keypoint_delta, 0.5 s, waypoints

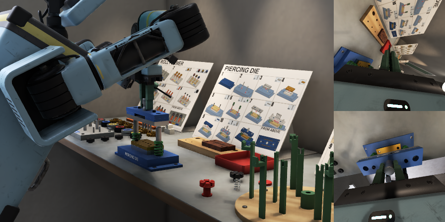R -60 213 1502, 1 100 0, 51 0 -86, 24. L -45 177 1679, 82 50 -29, 47 -87 -17, 4. Base. Camera 384, 0 15 99, 100 0 0

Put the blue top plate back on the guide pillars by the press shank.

R499499499512499479488500520 L499499499499504500503497499 B500500500
